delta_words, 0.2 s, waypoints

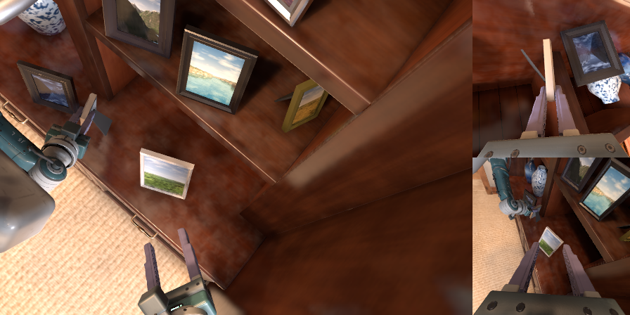R -6 597 39, -20 64 74, 89 -20 41, 45. L -220 877 365, 11 57 81, -95 -19 26, 14. Camera 1048, 16 94 29, 99 -17 0

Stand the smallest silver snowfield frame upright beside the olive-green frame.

R right 0 L up 13 tipaway 1 close 14
